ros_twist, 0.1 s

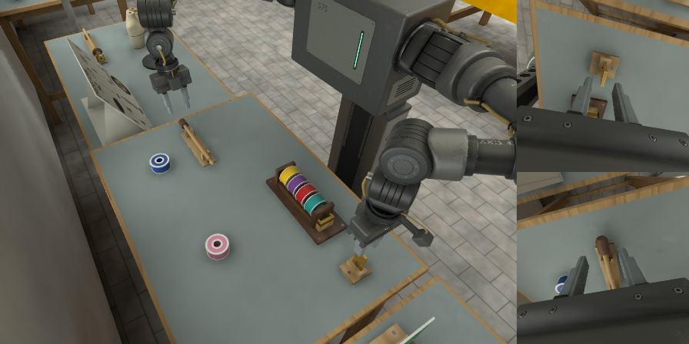R 482 -296 89, 0 18 -98, -100 6 1, 46. L 381 405 117, -1 -1 -100, 100 -6 -1, 30. Camera 796 591 795, -38 -54 -75, -82 58 0

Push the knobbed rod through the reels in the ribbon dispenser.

right_twist: {linear: {x: 0.001, y: -0.001, z: -0.021}, angular: {x: 0.00, y: 0.00, z: 0.00}}
right_gripper: {position: 0.046}
left_twist: {linear: {x: 0.000, y: 0.000, z: 0.000}, angular: {x: 0.00, y: 0.00, z: 0.00}}
left_gripper: {position: 0.030}
